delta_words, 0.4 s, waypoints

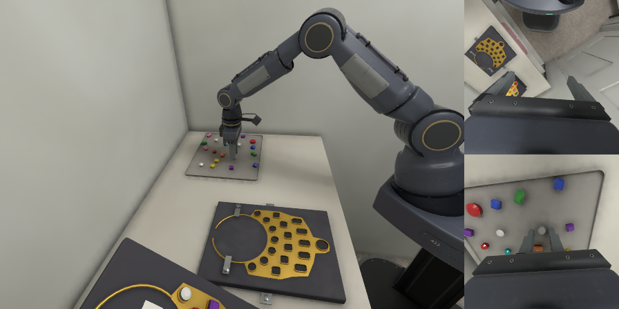R -17 488 716, 1 100 0, -19 0 -98, 29. L 360 52 108, 0 100 0, 64 0 -77, 110. Base. Camera 518, -3 57 82, 100 5 0

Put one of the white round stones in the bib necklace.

R down 7 tipaway 0 close 29 L right 0 tipaway 0 B500500500
